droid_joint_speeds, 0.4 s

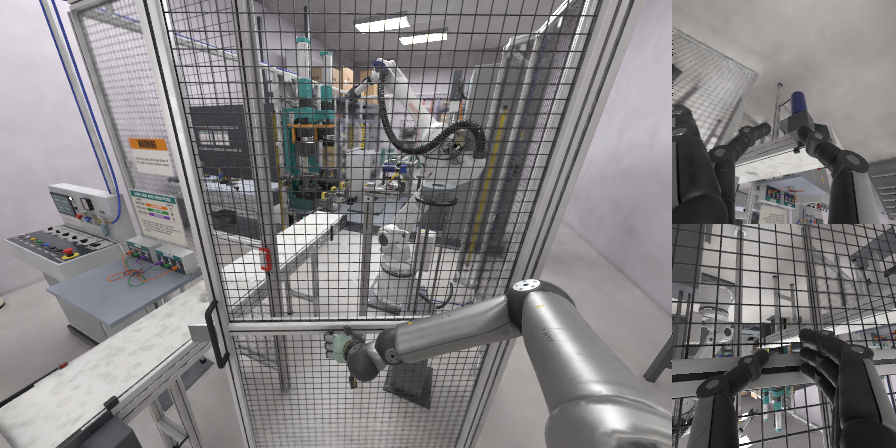R joints 79 60 -115 110 -9 -58 27, 635 -328 1036, 80 -19 -57, 23 97 -1, 34, tips 0 -26 144, 23 26 146, 0 26 146, -23 26 147. L joints 103 58 -115 135 -70 -24 73, 449 252 1081, 34 0 -94, 0 100 0, 30, tips 0 25 145, 23 -101 131, 0 -23 147, -23 -99 132. Torso joints 904. Base. Head -28 22. Camera 135 -44 1669, 82 -44 -38, -47 -88 0

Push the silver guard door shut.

[-0.05, -0.20, -0.02, -0.61, 0.39, 0.27, -0.20, 0.72, 0.000, 0.000, 0.000, 0.000, 0.000, 0.000, 0.000, 0.000, 0.000, 0.000, 0.000, 0.000, 0.00, 0.01, 0.00, 0.01, 0.00, 0.00, 0.00, 0.77, 0.000, 0.000, 0.000, 0.000, 0.000, 0.000, 0.000, 0.000, 0.000, 0.000, 0.000, 0.000, 0.000, 0.000, 0.000, 0.000, 0.00, 0.00]
